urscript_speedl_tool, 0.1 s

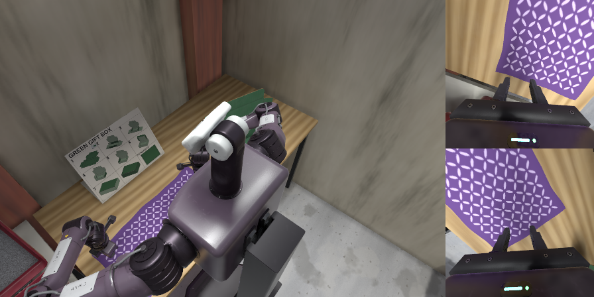R -101 1159 768, -10 99 8, -35 -11 93, 42. L -451 1170 426, -10 99 8, 89 13 -43, 42. Base. Camera 2073, 1 77 64, 100 -1 0

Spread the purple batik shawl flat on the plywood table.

speedl(in_tool([-0.009, 0.143, 0.058, 0.11, -0.04, -0.59]), a=5) # right
rq_move(157) # right
speedl(in_tool([-0.025, -0.071, 0.070, -0.16, 0.00, 0.30]), a=5) # left
rq_move(157) # left
set_base([0.000, 0.000, 0.00])
